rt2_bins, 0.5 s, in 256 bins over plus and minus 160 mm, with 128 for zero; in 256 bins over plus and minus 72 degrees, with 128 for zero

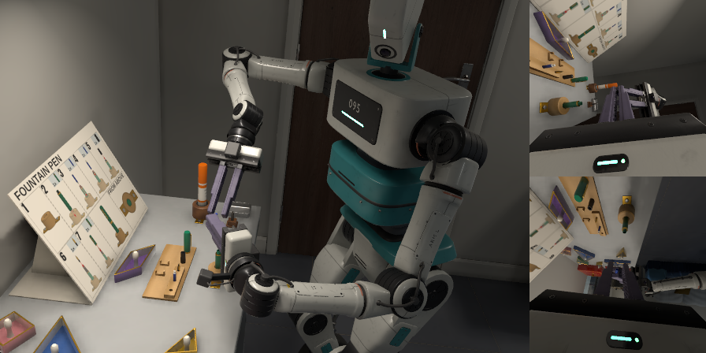R 475 7 187, 46 62 -64, -80 60 0, 22. L 501 48 184, 5 -100 0, 0 0 100, 6. Camera 779 942 782, -36 -82 -45, -93 37 7

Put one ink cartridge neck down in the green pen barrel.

0 133 135 128 128 128 128 212 128 128 128 128 128 128 243
